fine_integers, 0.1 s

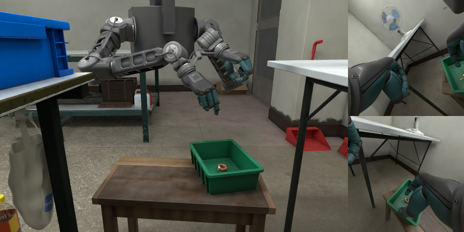R 620 -20 601, -2 33 -94, 99 10 1, 24, tips 15 19 124, 15 74 125, 6 43 74, -10 40 66. L 587 121 675, 29 25 -92, -91 -24 -35, 0, tips 17 -40 106, 20 -53 108, 7 -43 74, -10 -40 66. Base. Camera 1310 -381 814, -91 30 -29, 32 95 -2
62002,-1970,60094,-19280,-21346,-3463,2411,1521,1947,12427,1519,7400,12532,645,4316,7388,-991,4001,6580,58682,12120,67483,-22083,16507,-1134,0,1729,-4026,10571,1976,-5271,10752,662,-4317,7363,-1016,-4014,6603,0,0,0

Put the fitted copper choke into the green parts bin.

60663,-1835,60896,-19214,-21332,-3408,2430,1506,1958,12427,1517,7405,12534,644,4328,7365,-989,4001,6590,58713,12121,67492,-22079,16498,-1132,0,2029,-5826,9171,2376,-3471,9352,662,-4315,7079,-1016,-4013,6319,2,2,-3
